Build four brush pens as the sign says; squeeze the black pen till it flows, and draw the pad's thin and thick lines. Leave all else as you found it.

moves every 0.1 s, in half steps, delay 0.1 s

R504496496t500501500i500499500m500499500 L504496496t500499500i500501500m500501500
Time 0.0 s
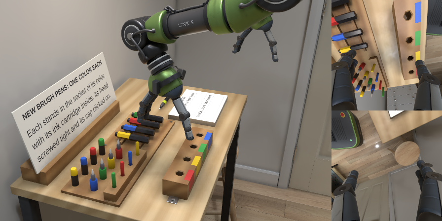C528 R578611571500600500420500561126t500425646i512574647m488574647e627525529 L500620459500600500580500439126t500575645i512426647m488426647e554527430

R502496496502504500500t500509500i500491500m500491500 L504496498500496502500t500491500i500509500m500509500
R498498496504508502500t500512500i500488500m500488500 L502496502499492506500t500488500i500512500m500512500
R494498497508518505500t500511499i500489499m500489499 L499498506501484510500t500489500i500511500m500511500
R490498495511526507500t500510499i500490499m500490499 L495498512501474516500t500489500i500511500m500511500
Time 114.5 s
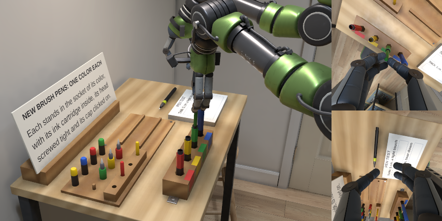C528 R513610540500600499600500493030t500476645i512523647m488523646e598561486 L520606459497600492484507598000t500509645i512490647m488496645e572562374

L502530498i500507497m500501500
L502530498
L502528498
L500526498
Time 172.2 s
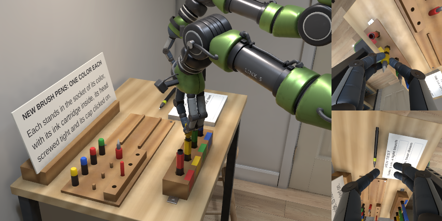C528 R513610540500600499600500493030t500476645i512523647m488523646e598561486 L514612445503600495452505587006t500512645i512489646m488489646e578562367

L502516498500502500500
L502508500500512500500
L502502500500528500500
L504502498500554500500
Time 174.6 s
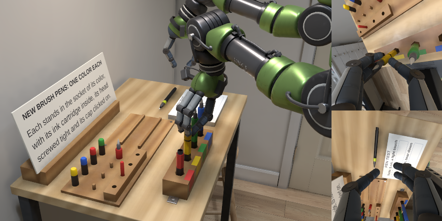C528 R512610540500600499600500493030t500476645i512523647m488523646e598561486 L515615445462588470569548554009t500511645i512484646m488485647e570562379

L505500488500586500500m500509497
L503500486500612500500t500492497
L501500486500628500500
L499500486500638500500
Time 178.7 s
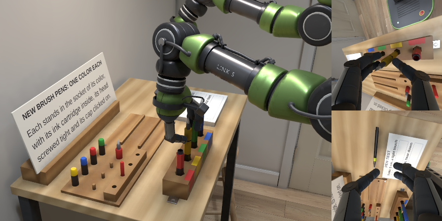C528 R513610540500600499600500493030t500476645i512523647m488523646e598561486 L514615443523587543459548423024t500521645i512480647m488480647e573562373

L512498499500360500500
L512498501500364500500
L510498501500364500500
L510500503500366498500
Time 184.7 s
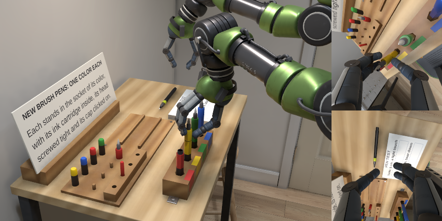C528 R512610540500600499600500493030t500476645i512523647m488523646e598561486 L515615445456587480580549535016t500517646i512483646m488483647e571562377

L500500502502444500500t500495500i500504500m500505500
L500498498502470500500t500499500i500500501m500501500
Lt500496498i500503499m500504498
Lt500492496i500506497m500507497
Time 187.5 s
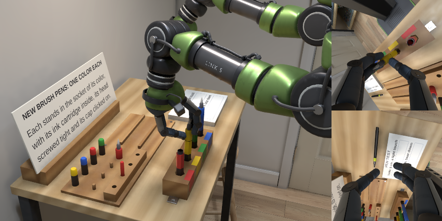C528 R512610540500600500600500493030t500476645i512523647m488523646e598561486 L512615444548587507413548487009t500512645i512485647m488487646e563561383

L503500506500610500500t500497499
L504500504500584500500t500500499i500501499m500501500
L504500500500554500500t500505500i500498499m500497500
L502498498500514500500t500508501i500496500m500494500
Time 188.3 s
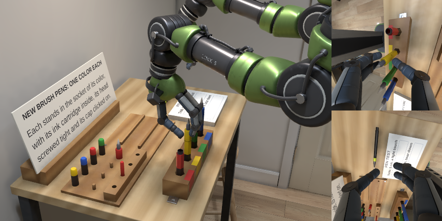C528 R513610540500600499600500493030t500476645i512523647m488523646e598561486 L513615444546588484417548528024t500522645i512481646m488480646e562561385

L501498486500370500500
L505500486500362500500
L507500489500360500500
L507500489500360500500
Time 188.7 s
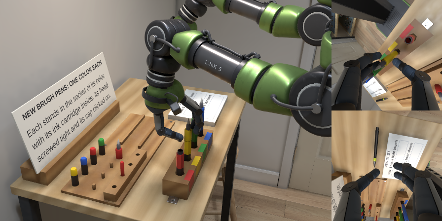C528 R512610540500600499600500493030t500476645i512523647m488523646e598561486 L513615443543587523423548459024t500521645i512480646m488480646e567562378

L509500491500360500500
L511498493500358500500
L512498497500358500500
L512500499500358500500
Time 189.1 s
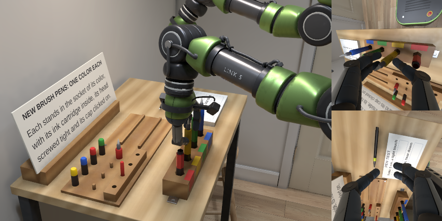C528 R513610540500600499600500493030t500476645i512523647m488523646e598561486 L514615443509587548483549414024t500521645i512480646m488480646e575562371

L512500501500360500500
L512500503500362500500
L510498505500364500500
L507500507500362500500
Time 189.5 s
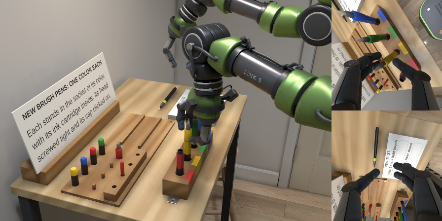C528 R513610540500600500600500493030t500476645i512523647m488523646e598561486 L515615443469587538554549432024t500521645i512480646m488480646e577562368

L505500507502360498500
L503498508502358498500
L503498508502360498500t500497500i500504500m500503500
L501498508500370500500t500496500i500505500m500504500
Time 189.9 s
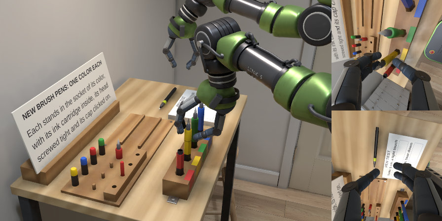C528 R512610540500600500600500493030t500476645i512523647m488523646e598561486 L515615444452587506587549489024t500521645i512480646m488480646e575562371

L501500506500386500500t500496500m500504500
L500500504500412500500t500496500i500505500m500504500
L500498502502442500500t500496500i500505500m500504500
L502498498502482500500t500496500i500505500m500504500
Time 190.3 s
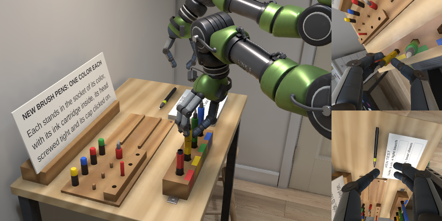C528 R512610540500600499600500493030t500476645i512523647m488523646e598561486 L515615445461587470569549553014t500517645i512486647m488484646e569562379

L505500494500518500500t500501500i500501500m500505500
L505500490500556500500t500497499i500503499m500502499
L505500488500586500500t500492497i500506498m500504498
L503500488500612500500t500490496i500507497m500505497
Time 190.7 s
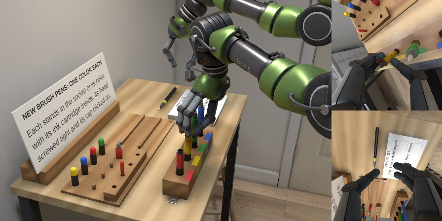C528 R513610540500600499600500493030t500476645i512523647m488523646e598561486 L515615445457587477577549542012t500516645i512487647m488486647e571562376

L503500486500630500500t500493497i500505497m500504498
L501500486500638500500t500493498i500506498m500506498
L499500486500640500500
L495500490500640500500i500507498
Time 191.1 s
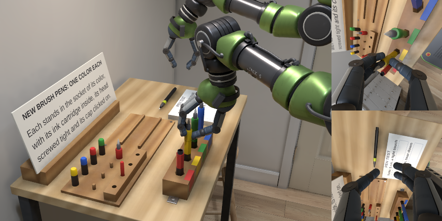C528 R513610540500600499600500493030t500476645i512523647m488523646e598561486 L515615443454587515583549474010t500514645i512488646m488486646e576562368

L495500490498638502500t500493497m500507498
L493500493498638502500t500492497i500508497
L492500495500640502500t500495498i500505498m500505498
L490498497500642500500t500496499i500504499m500503499
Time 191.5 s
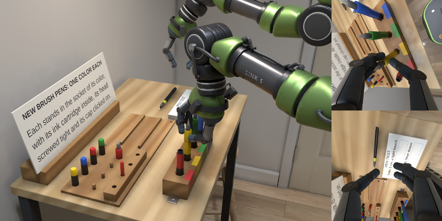C528 R513610540500600499600500493030t500476645i512523647m488523646e598561486 L514615443481587545534549420009t500514645i512488647m488487647e577562369

L490498499500642500500
L492500501498642502500i500504498m500504498
L494500503500642502500t500494498i500505498m500505498
L493500505500642502500
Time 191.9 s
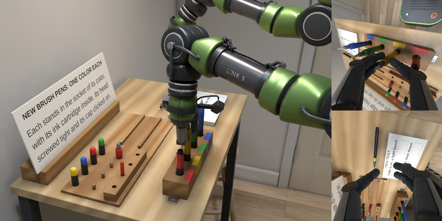C528 R512610540500600500600500493030t500476645i512523647m488523646e598561486 L513615443523587543459549423010t500514645i512488647m488486646e571562375

L495498508500640500500t500492497i500507497m500506498
L497498510500640500500
L499498510500640502500
L501498510500630502500t500494498i500505498m500505498
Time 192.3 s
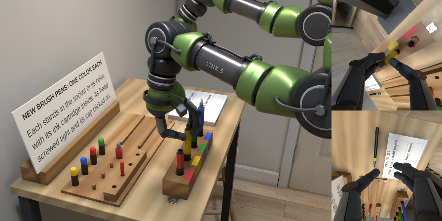C528 R512610540500600500600500493030t500476645i512523647m488523646e598561486 L512615444548587509414549483009t500514645i512488646m488486646e563561383

L503498508500616500500t500496499i500504499m500503499
L506500505500590500500t500498499i500501499m500501499
L504500502502564500500t500503500i500496500m500497500
L504500500502536500500t500506501i500493500m500495500
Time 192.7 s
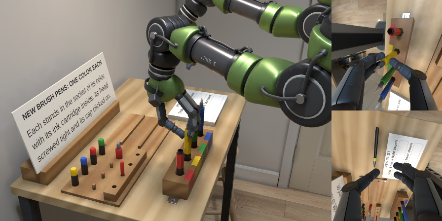C528 R513610540500600499600500493030t500476645i512523647m488523646e598561486 L513615445544587479421549537010t500514645i512488647m488486647e561560386

L502498498t500507501i500493500m500495500
Lm500496500
Lt500502500
hold
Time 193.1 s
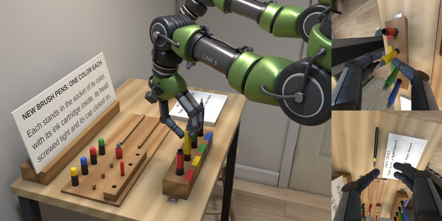C528 R513610540500600499600500493030t500476645i512523647m488523646e598561486 L513615445540588473427548549024t500521646i512480647m488480647e561560387

L500500498500498500500
L500498496500486500500
L501496494500470500500
L499496490500444500500
L499498488500420500500
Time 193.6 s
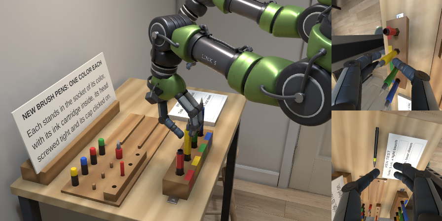C528 R513610540500600499600500493030t500476645i512523647m488523646e598561486 L513615445543588478422548540024t500521646i512480647m488480647e561560386

L499498488500396500500
L501498488500378500500
L503500486500370500500
L505500486500366500500
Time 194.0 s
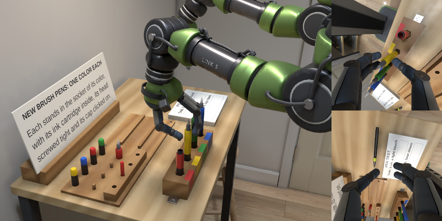C528 R512610540500600499600500493030t500476645i512523647m488523646e598561486 L513615443548587509414549484024t500521646i512480647m488480647e565561381

L509500489500366500500
L511498491500366500500
L511498493500366500500
L510500495500366500500
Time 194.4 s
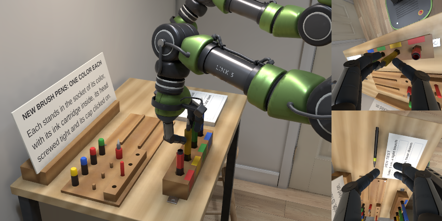C528 R513610540500600499600500493030t500476645i512523647m488523646e598561486 L514615442525587542455549425024t500521646i512480647m488480647e573562373

L510500497500366500500
L512500499500366498500
L512498503500366498500
L512500503500366498500
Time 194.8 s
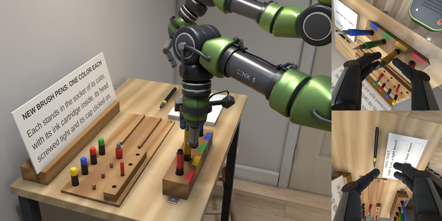C528 R513610540500600499600500493030t500476645i512523647m488523646e598561486 L515615443485587547526549417024t500521646i512480647m488480647e578562368

L508500505500364500500
L507500507500364498500
L505498509497366490500
L501496508496370480500
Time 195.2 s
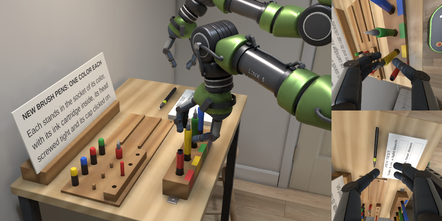C528 R513610540500600500600500493030t500476645i512523647m488523646e598561486 L515615443456588520580548464024t500521646i512480647m488480647e576562370

L497496506499374464500
L494496503508378451500
L492496501521380446500
L492496497531382447500
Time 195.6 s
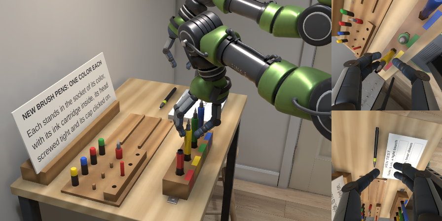C528 R512610540500600499600500493030t500476645i512523647m488523646e598561486 L515615444470595493591531526024t500521646i512480647m488480647e570562377

L495496493538382455500
L497496492541380466500
L499496492534374483500
L500498496521372494500t500497500i500503500m500503500
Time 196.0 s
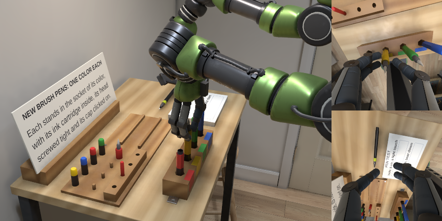C528 R512610540500600499600500493030t500476645i512523647m488523646e598561486 L514615444503600507542492590024t500521646i512480647m488480647e576562371

L502498498508378501500t500495500i500505500m500505500
L502500498502390502500t500495500i500505500
L502500500502416504500t500495500i500505500m500505500
L500500500502440504500t500495500i500505500m500505500
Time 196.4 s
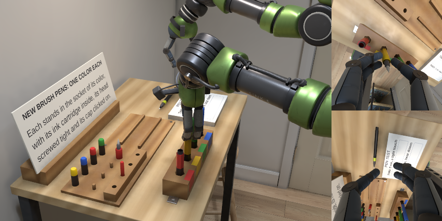C528 R513610540500600499600500493030t500476645i512523647m488523646e598561486 L514615444497599512470487594015t500516646i512484647m488484647e585560362

L500500500502466502500t500495500i500505500m500505500
Lt500497500i500501500m500505500
Lt500500499m500502500
Lt500492497i500507498m500505498
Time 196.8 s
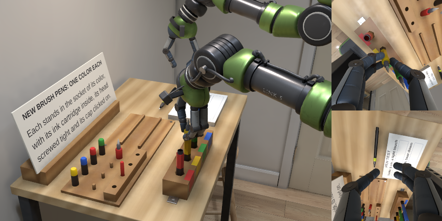C528 R512610540500600499600500493030t500476645i512523647m488523646e598561486 L514615444493599512451486586009t500513646i512487647m488488647e586560360

Lt500484493i500513495m500510495
L502498498500502500500t500484493m500511495
L502498500500514500500i500512495
L502498500500530502500
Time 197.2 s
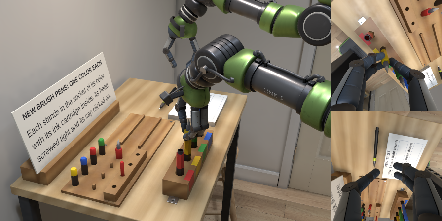C528 R513610540500600499600500493030t500476645i512523647m488523646e598561486 L514615444494599512452486587005t500511645i512488647m488489646e586560360

L502500500500540502500
L502500500500542500500
L502500500500542500500
L502498500500542500500
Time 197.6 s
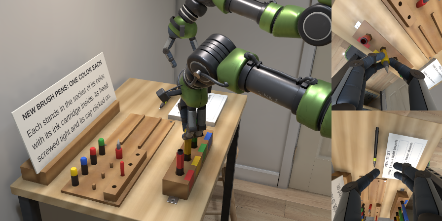C528 R513610540500600500600500493030t500476645i512523647m488523646e598561486 L514615444496599513474487596005t500511645i512488647m488489646e585561363

L502498500502544500500
L502498500502542500500
L502498498500542500500
L502498498500542500500
